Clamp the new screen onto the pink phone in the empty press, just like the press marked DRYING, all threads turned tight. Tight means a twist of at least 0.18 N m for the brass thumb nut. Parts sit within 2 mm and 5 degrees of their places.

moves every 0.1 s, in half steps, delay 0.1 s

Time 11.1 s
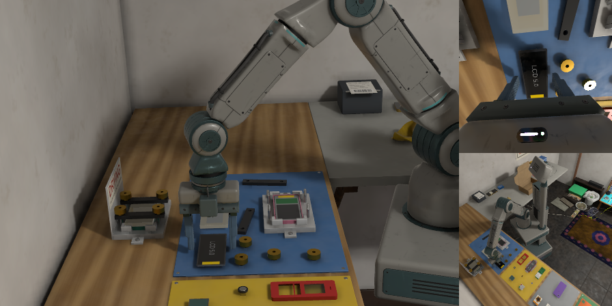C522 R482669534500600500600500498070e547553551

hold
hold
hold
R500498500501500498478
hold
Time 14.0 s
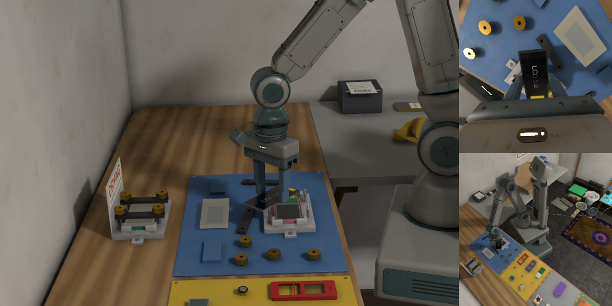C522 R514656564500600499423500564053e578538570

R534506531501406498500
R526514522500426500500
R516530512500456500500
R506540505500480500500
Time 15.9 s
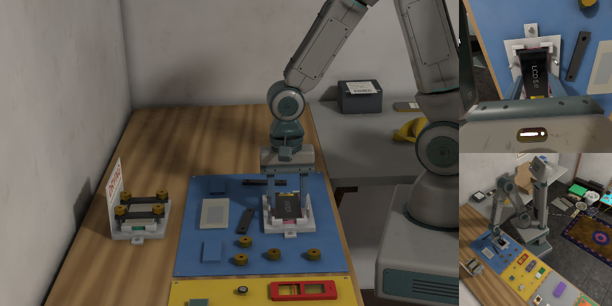C522 R521666571500600499400500502053e576539574

R500500500499500502510
R500500500499500502509
hold
hold
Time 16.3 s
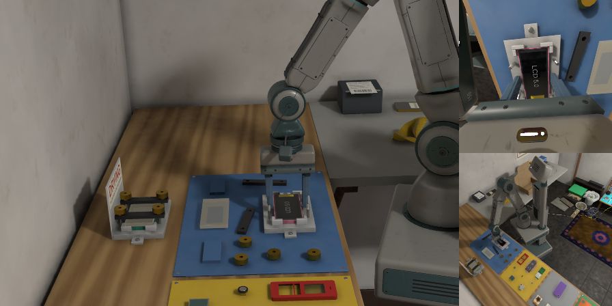C522 R521666571500600499400500502062e577538574

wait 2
R500490500
R498478499
R497462500
R492454501501500498504
R473464502
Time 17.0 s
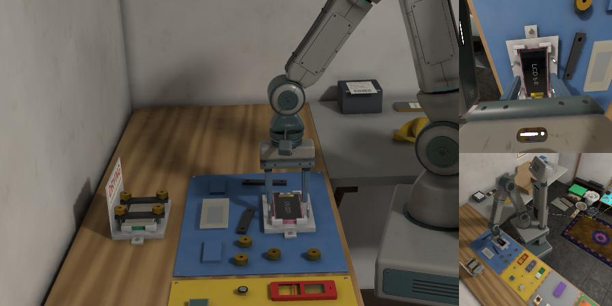C522 R520660570500600499400500503062e582537572

R453482501500500500508
R426494503
R405498505
R392500505
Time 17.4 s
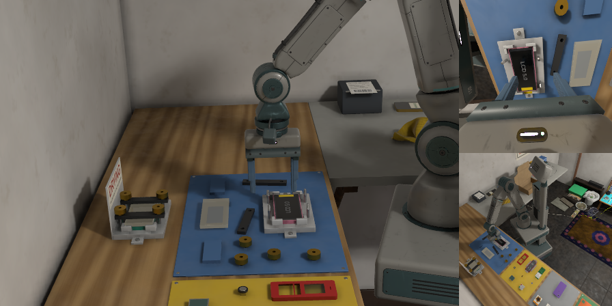C522 R509656571500600499400500503074e573540575

R392504505502500501500
R406510503
R425518502
R450520502
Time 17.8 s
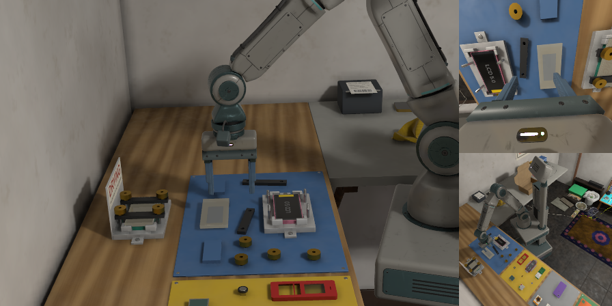C522 R489657571500600499400500502074e560545579

R473518502
R489510501500498500500
R497504500
hold
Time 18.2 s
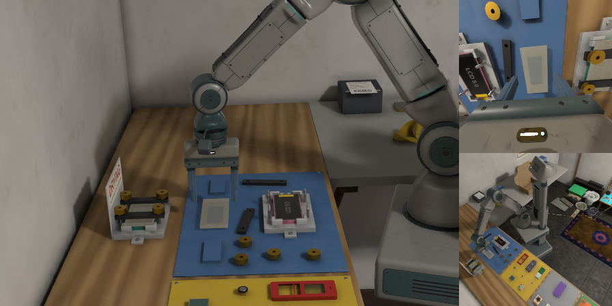C522 R482661571500600499400500502074e553550581

hold
hold
R500512500
R500524500500502500500
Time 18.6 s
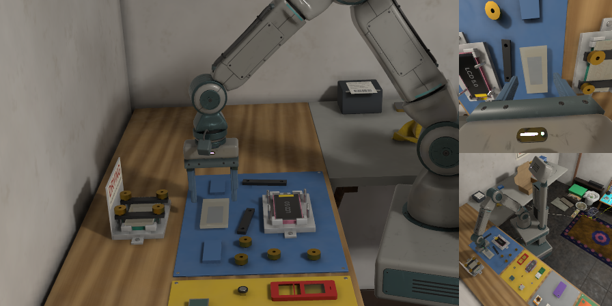C522 R482661571500600499400500502074e552550581

R498532499
R501532498
R500524500
R500516500
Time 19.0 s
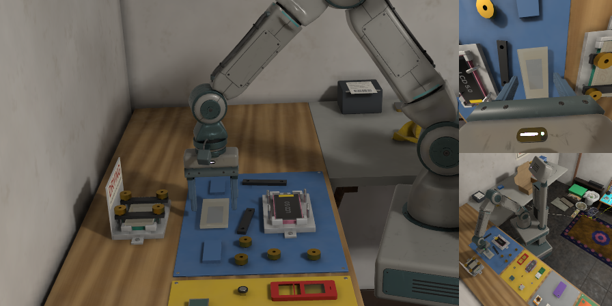C522 R482666571500600499400500502074e550552581

hold
hold
hold
R500500500502500501474
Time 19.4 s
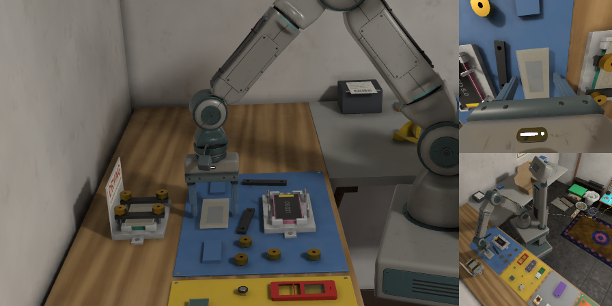C522 R482668571500600499400500502074e548553581

hold
R500500500500500500500
hold
hold
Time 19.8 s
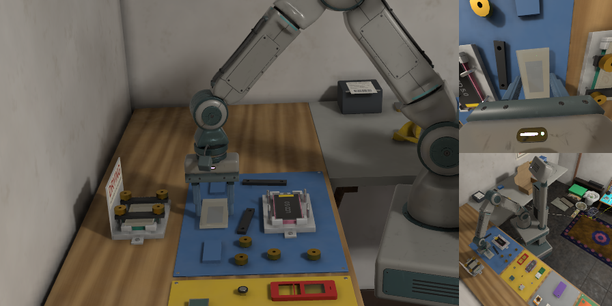C522 R482669571500600500400500502057e549552581

hold
R500490500
R502476501
R509456502
R520442500
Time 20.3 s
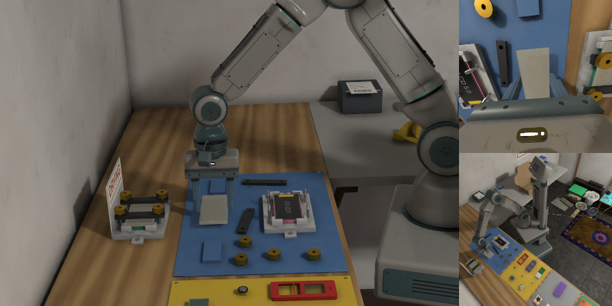C522 R483664571500600500400500502057e552550581

R540446498
R561464497
R584484497
R599494496
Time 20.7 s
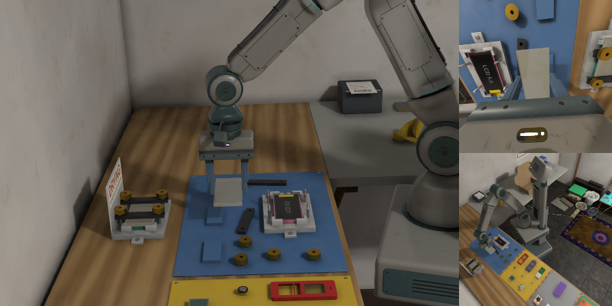C522 R492656571499600500400499502057e561545579

R605498496
R599500496
R584504497
R565508498
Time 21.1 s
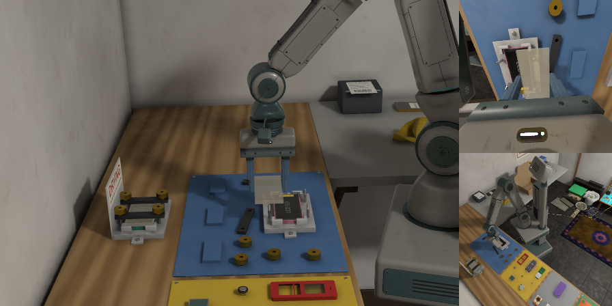C522 R515656570499600500400499503057e580537572

R540520498
R520532498
R507532501
R502522501
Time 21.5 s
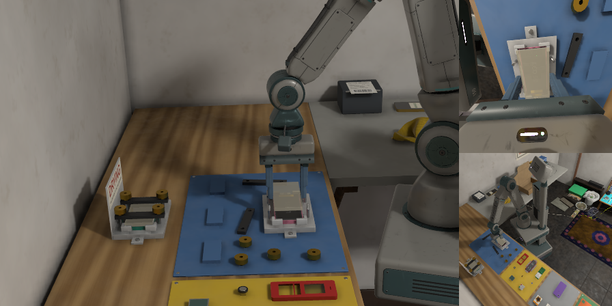C522 R521661570500600500400500503057e581537572

R500510500
hold
hold
hold
hold
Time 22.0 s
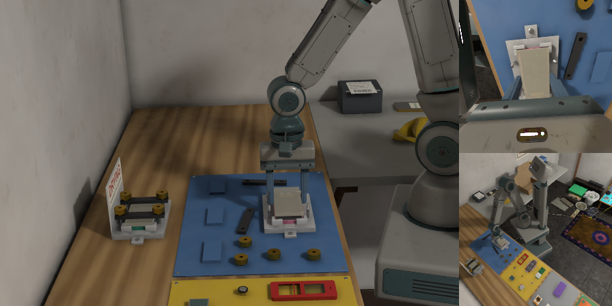C522 R521663570500600500400500502057e579538573

R500502500
R500504500
R500506500
R500508500
R500508500
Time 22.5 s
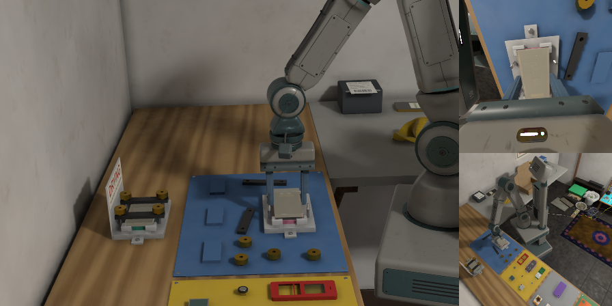C522 R521664570500600500400500503057e578538573

R500508500
hold
hold
hold
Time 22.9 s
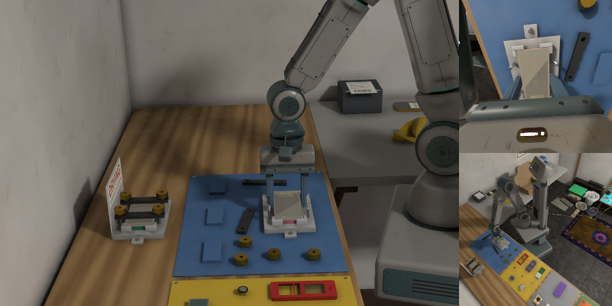C522 R521665570500600500400500502057e577538574

R500500500500500500510
R500500500500500500509
hold
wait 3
R502490501
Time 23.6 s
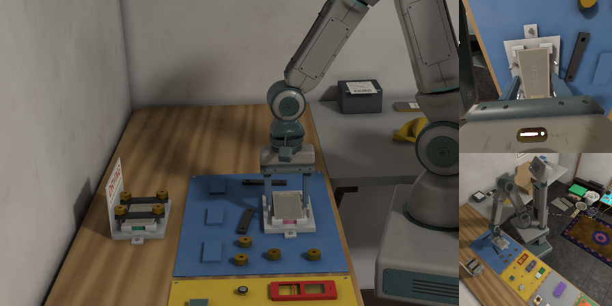C522 R521665570500600500400500502066e577538574

R500478500500500500496
R496462499
R485454496500504500477
R462466490500510500500
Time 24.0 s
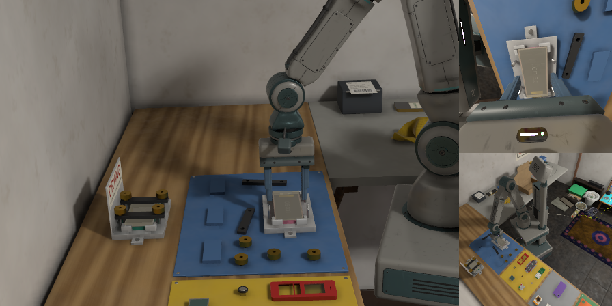C522 R520658570500600500400500503039e582537571

R435484482500516500495
R415498479500520500500
R413504478500520500500
R434518484500516500500
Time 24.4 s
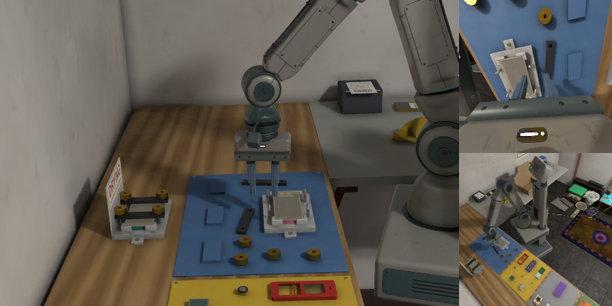C522 R506656566500600500401500515034e574539573

R460530489500510500500
R481528495499506502500
R494520498499502502500
R500510500
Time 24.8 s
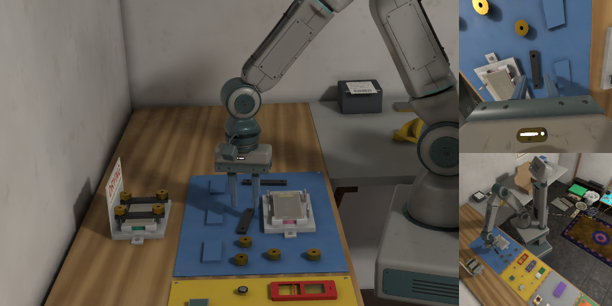C522 R498662564500600500402500522034e563544576

R502504501
hold
hold
R501512498
R501524498
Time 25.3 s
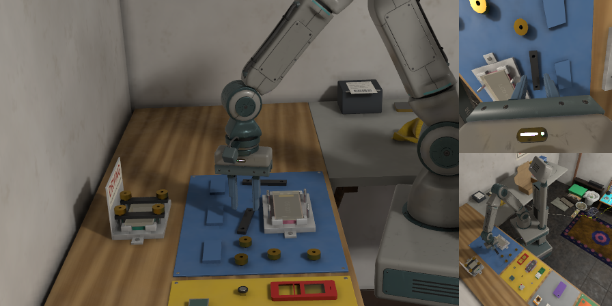C522 R498663564500600500402500521034e562544576

R500532500
R500532500
R500524500
R500516500
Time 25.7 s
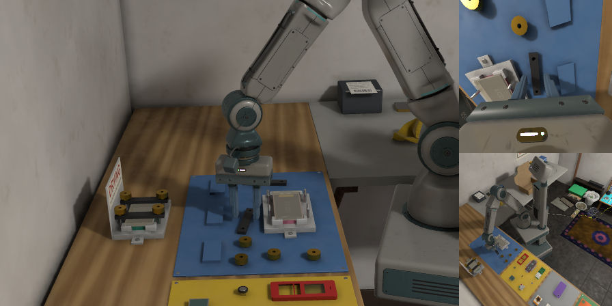C522 R499669564500600500402500521034e558546576

hold
R500502500
hold
hold
R500500500500500500475
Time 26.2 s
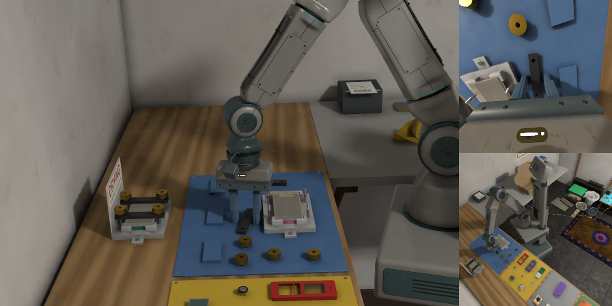C522 R499670564500600500402500521034e557547577

hold
hold
hold
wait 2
R500490500
